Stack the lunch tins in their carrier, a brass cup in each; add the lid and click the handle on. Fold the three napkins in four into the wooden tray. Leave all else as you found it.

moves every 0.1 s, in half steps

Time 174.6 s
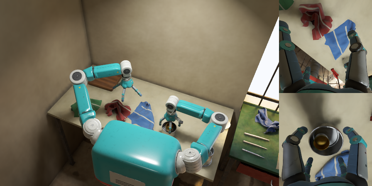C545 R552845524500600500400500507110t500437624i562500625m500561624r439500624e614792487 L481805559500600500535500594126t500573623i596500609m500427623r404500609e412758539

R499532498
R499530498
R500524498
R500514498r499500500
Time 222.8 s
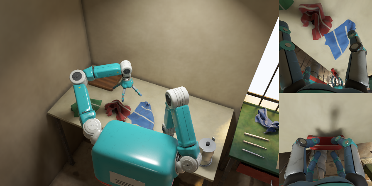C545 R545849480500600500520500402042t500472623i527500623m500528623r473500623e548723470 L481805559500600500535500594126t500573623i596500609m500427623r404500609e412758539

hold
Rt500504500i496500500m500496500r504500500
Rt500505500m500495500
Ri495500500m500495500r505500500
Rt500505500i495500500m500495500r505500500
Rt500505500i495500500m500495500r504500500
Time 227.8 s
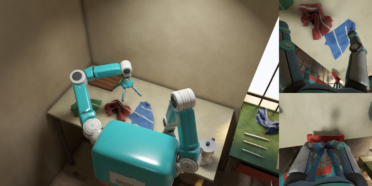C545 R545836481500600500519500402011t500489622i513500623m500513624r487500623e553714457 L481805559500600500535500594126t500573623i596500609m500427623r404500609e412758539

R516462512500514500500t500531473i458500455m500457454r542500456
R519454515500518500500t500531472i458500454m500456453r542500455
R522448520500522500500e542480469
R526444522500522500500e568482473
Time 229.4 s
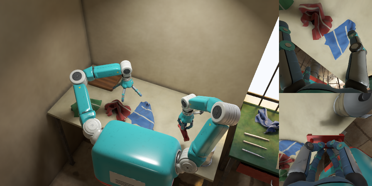C545 R569804490500600500446500416011t500489622i513500623m500513624r487500623e596711434 L481805559500600500535500594126t500573623i596500609m500427623r404500609e412758539

R527486488500530500500e541516481
R529488488500530500500e542518479
R529488488500530500500e540520479
R527488488500530500500e540520479
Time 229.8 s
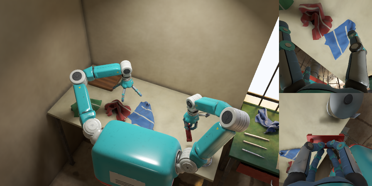C545 R575802487500600500428500431011t500489622i513500623m500513624r487500623e605715429 L481805559500600500535500594126t500573623i596500609m500427623r404500609e412758539

R527488488500530500500e538522480
R530488486498530500500e538524480
R530490486499530498500e536526480
R527490488500528498500e536526480
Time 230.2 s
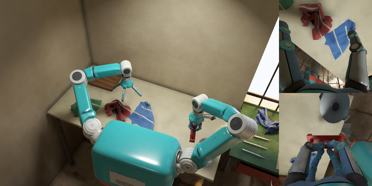C545 R582800485500600499414500449011t500489622i513500623m500513624r487500623e613720424 L481805559500600500535500594126t500573623i596500609m500427623r404500609e412758539

R526490486500530500500e536528478
R528492484500530500500e536530478
R533494483500530500500e539538474
R536494480500530500500e540544470
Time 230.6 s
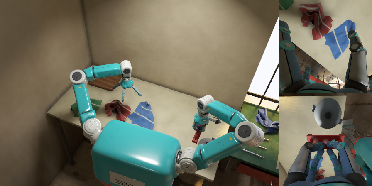C545 R588798482500600500405500470011t500489622i513500623m500513624r487500623e621727419 L481805559500600500535500594126t500573623i596500609m500427623r404500609e412758539

R536494476500530498500e540548468
R537496474500530498500e540552470
R537498474500530500500e538556470
R535500475500528500500e534558471
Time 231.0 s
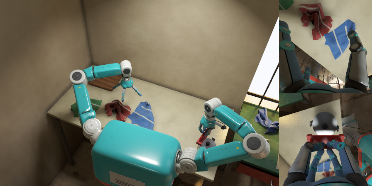C545 R597798476500600500400500493011t500489622i513500623m500513624r487500623e630739412 L481804559500600500535500594126t500573623i596500609m500427623r404500609e412758539

R530500478500526500500e528554478
R523502481498522500500e522544485
R513510489e516530493
R505516495500504498500e509518498
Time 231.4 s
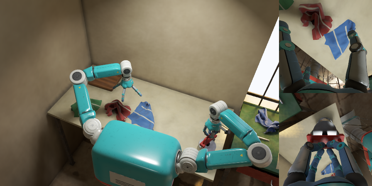C545 R602799473500600499400500508011t500489622i513500623m500513624r487500623e635749408 L481804559500600500535500594126t500573623i596500609m500427623r404500609e412758539

R500510498
R499500498500500500500
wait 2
R500498500
hold
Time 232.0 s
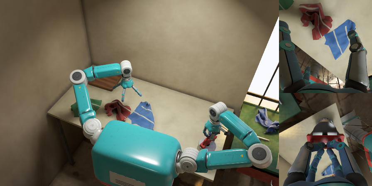C545 R602801472500600499400500508011t500489622i513500623m500513624r487500623e636750408 L481805559500600500535500594126t500573623i596500609m500427623r404500609e412758539

R500500500
R502502500
R502502500502498500500
R500502500e506512499
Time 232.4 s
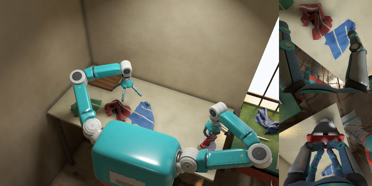C545 R602802473500600500400500508011t500489622i513500623m500513624r487500623e636750408 L481805559500600500535500594126t500573623i596500609m500427623r404500609e412758539

R500504498e506512501
R500504498e504508501
R500504500e501504502
R500504500e501504502
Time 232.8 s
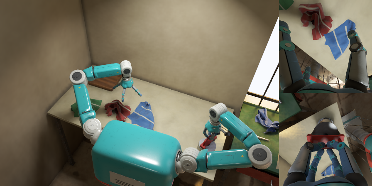C545 R603803473500600500400500507011t500489622i513500623m500513624r487500623e637752408 L481805559500600500535500594126t500573623i596500609m500427623r404500609e412758539

R499504498e501504502
R499504498e504506501
R500504500
R500504500
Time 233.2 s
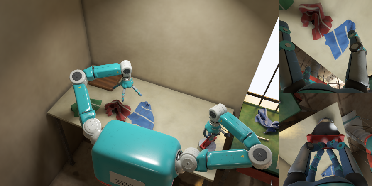C545 R603805473500600500400500507011t500489622i513500623m500513624r487500623e637753409 L481804559500600500535500594126t500573623i596500609m500427623r404500609e412758539

R499504498
R500504498
R500504498
R500504500
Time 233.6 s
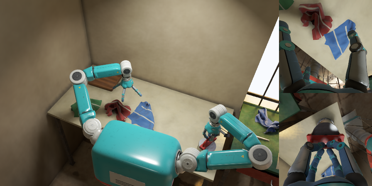C545 R603806473500600500400500507011t500489622i513500623m500513624r487500623e637754409 L481804559500600500535500594126t500573623i596500609m500427623r404500609e412758539

R500496500
R500496500
hold
hold
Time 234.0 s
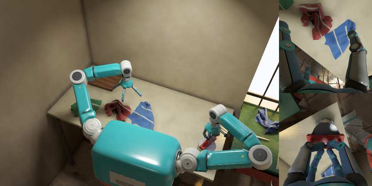C545 R603806473500600500400500507011t500489622i513500623m500513624r487500623e637754409 L481805559500600500535500594126t500573623i596500609m500427623r404500609e412758539

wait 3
R498504500
R498510500
R498512500
R498512500
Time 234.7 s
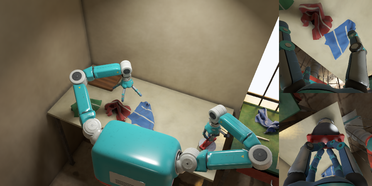C545 R602806473500600501400500507011t500489622i513500623m500513624r487500623e637754409 L481804559500600500535500594126t500573623i596500609m500427623r404500609e412758539

R500514498
hold
R498516500
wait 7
R498518500
hold
hold
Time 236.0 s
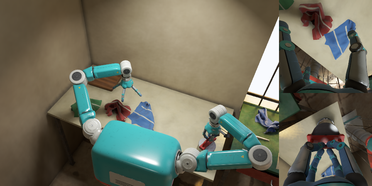C545 R602806473499600501400499507011t500489622i513500623m500513624r487500623e637754408 L481804559500600500535500594126t500573623i596500609m500427623r404500609e412758539

R498516500
hold
hold
hold
R500518500
hold
hold
hold
R498518500
R498522500
R498524500
hold
R498526500
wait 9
R498524500
R500522500
R500518500
R498516500
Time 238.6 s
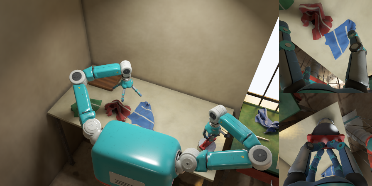C545 R603806473500600501400499507011t500489622i513500623m500513624r487500623e637754409 L481804559500600500535500594126t500573623i596500609m500427623r404500609e412758539

R498512500
R498508500
R500504500
R500502498
R499500498
